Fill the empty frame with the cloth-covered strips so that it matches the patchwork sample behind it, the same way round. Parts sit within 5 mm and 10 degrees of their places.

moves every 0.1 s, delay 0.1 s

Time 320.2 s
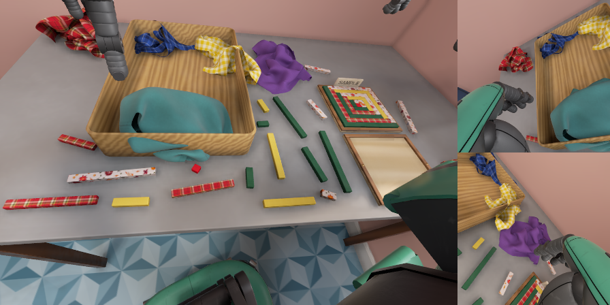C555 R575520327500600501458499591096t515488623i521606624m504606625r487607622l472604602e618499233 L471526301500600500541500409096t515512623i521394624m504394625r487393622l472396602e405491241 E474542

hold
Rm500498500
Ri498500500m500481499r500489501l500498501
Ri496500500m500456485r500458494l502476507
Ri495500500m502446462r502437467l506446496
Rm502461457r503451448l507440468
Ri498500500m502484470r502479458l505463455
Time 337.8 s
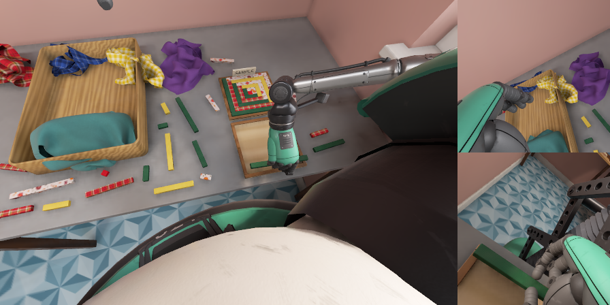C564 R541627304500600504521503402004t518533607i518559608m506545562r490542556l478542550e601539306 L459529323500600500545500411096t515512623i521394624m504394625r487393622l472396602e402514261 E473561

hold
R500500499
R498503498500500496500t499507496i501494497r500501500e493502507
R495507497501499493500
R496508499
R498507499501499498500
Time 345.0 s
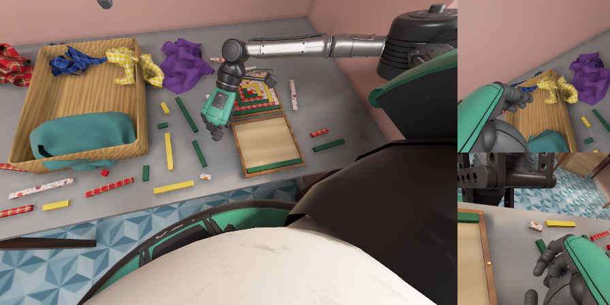C564 R496622329503600501448502414009t517530606i518564608m506543574r490540567l478539560e578547321 L459528323500600500545500411096t515512623i521394624m504394625r487393622l472396602e402514261 E473561

R446502535501528501500e466508509
R449506533502527501500e466508506
R455511529502524501500e467509504
R468517521501517501500
R482520512501511501500
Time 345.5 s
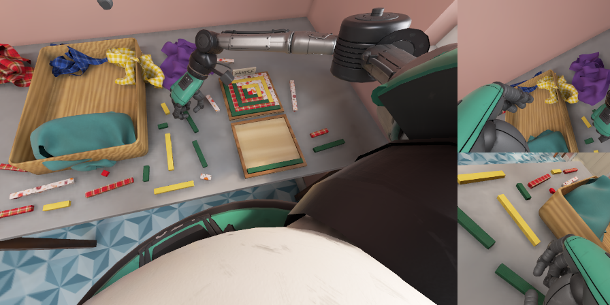C564 R471625345503600500416502446009t517530606i518564608m506543574r490540567l478539560e560551325 L459528323500600500545500411096t515512623i521394624m504394625r487393622l472396602e402514261 E473561

R492514505
R498506501
hold
R501500500501500500500
hold
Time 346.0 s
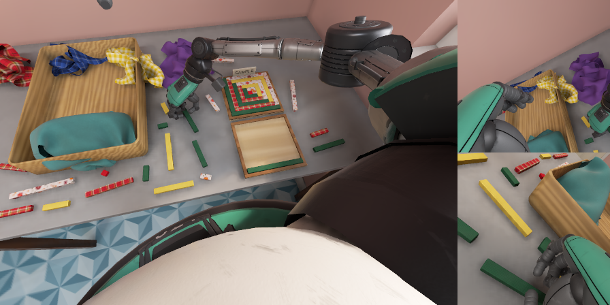C564 R468629347502600500413502451009t517530606i518564608m506543574r490540567l478539560e555554325 L459528323500600500545500411096t515512623i521394624m504394625r487393622l472396602e402514261 E473561

R500501501t500498500i499502499
R499504504501500500500
R498508507i500501500
R498511505
R499511502
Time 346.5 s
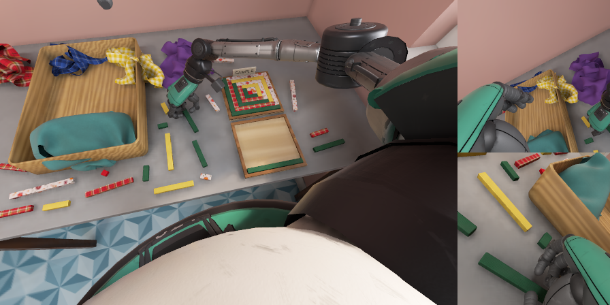C564 R467632350502600501413503451012t517528606i517566608m506543574r490540567l478539560e554555324 L459528323500600500545500411096t515512623i521394624m504394625r487393622l472396602e402514261 E473561

R500508500
R500505500
R500505500
R500507500
Ri499501501
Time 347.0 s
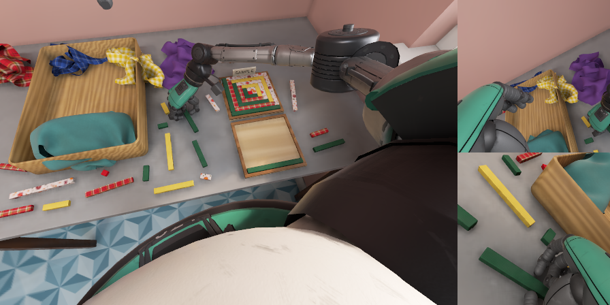C564 R467635350502600501413502451011t517528606i518565606m506543574r490540567l478539560e552557324 L459528323500600500545500411096t515512623i521394624m504394625r487393622l472396602e402514262 E473561

Ri499502502
Ri499503503
hold
R502505500501500499500t500502501i499501503
R502501500t500502500i499500501m500500499r500500499l501500499
R502498500501499499500t500505499i500497500m500500497r500500497l501500497
R502497501t501506497i501495498
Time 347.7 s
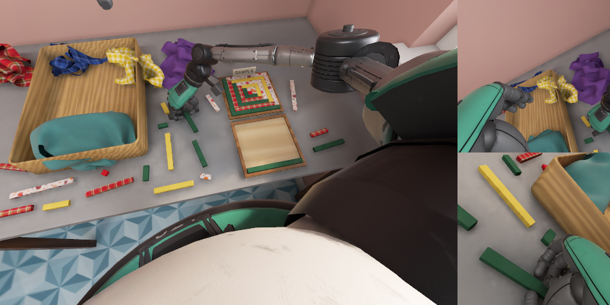C564 R467635350502600502413502451010t517529606i518564607m506543574r490540566l479539560e552557324 L459528323500600500545500411096t515512623i521394624m504394625r487393622l472396602e402514262 E473561

R501496500t501506498i501495498m500500497r500500497l501500497
Rt500497501i499502501m500500502r500500502l500500502
Ri499503502r500500502l500500502
Rt499495502i499504502
Rt500503501i500496501r500500501l500500501
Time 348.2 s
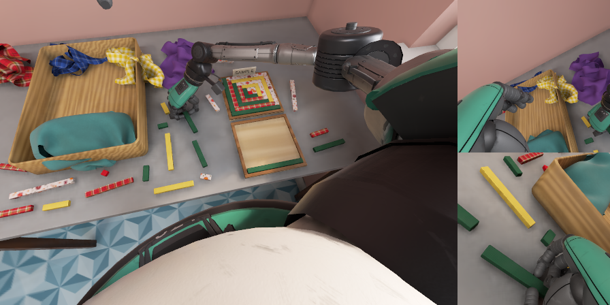C564 R467634350502600502413503450007t518531606i518563607m506543573r490540565l479539559e553556324 L459528323500600500545500411096t515512623i521394624m504394625r487393622l472396602e402514261 E473561

hold
R500499500i501495500
Ri501497500
Rt500501498i500497498
Rt500503497i500495497m500500498r500500497l500501498
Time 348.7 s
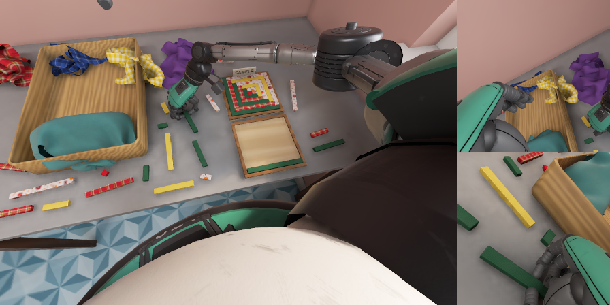C564 R467634350502600502413503450004t518533607i518560609m506543574r490540566l479539559e553556324 L459528323500600500545500411096t515512623i521394624m504394625r487393622l472396602e402514261 E473561

Rt501505497i501494497m500500497l501500497
Ri501495497m500500497r500500497l501500497
Rt500506498i501493497m500500497r500500497l501501498
Rm500500497r500500497l500500498
Rm500500497r500500497l500500498
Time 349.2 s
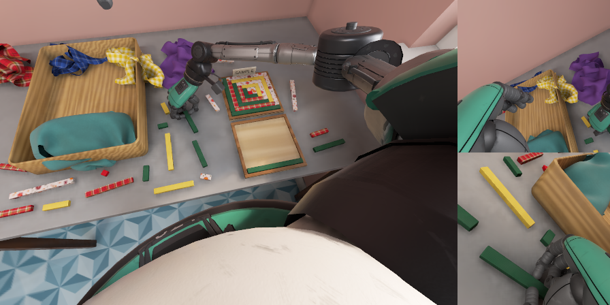C564 R467633350502600502413503450003t518533606i518560608m506543570r490540562l479540556e553556324 L459528323500600500545500411096t515512623i521394624m504394625r487393622l472396602e402514261 E473561

R500500500
Rm500500497r500501497l500501498
hold
Rt501506497m500500497r500501498l500501498
R500498500
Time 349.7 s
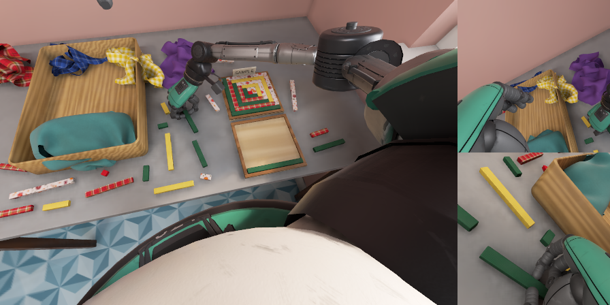C564 R467633350502600502413503450003t518533606i518559608m506543565r490541558l479540553e553556324 L459528323500600500545500411096t515512623i521394624m504394625r487393622l472396602e402514261 E473561

R500495500m500501498r499501499l500501498
R503486498500501500500
R508474495500502500500e518484505
R520468488500504500500m500501500r500501499
R536470478499506500500
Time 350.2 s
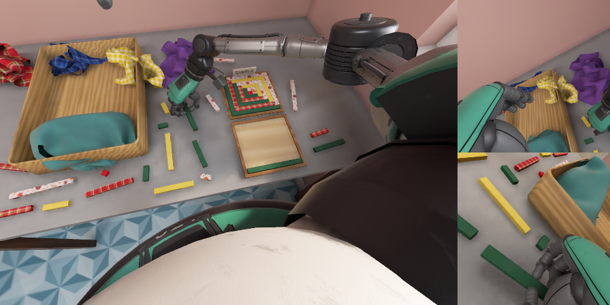C564 R470626348502600503412503452004t518533606i518559608m506544563r490542557l478542551e557553325 L459528323500600500545500411096t515512623i521394624m504394625r487393622l472396602e402514261 E473561

R550480470499508500500
R556490467499510500500
R557498465499510500500
R557500465499510499500
R555503466499510499500
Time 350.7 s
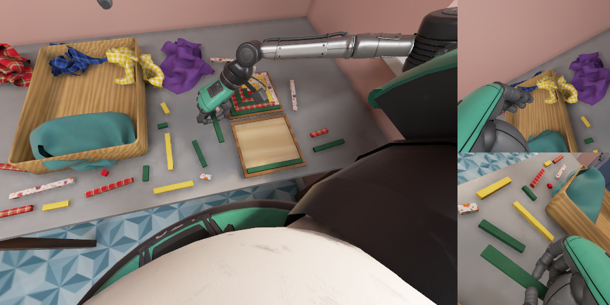C564 R495619333503600502406503466004t518533606i518559608m506545563r490542556l478542551e586544317 L459528323500600500545500411096t515512623i521394624m504394625r487393622l472396602e402514261 E473561

R551509468498509500500
R541515474498507500500
R526519484499504500500
R513517492500502499500
R505510497
